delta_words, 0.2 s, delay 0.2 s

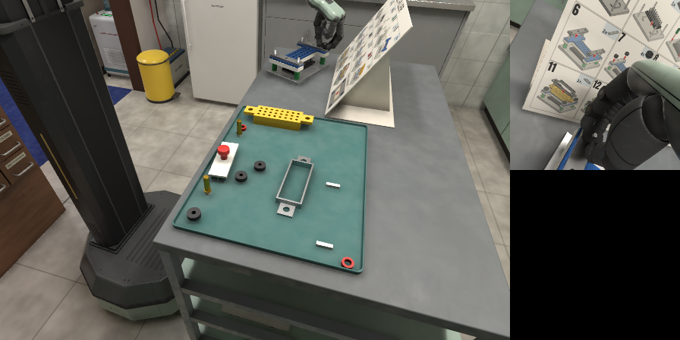R 254 401 1097, 0 100 0, 81 0 -59, 14, tips 10 37 147, 31 66 149, 10 73 150, -14 52 67. Camera 1370, 1 68 74, 100 -1 0

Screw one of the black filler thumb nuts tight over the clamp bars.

R left 2 up 1 near 2 cw 9 close 14t521533488i496486494m497480490r500500500
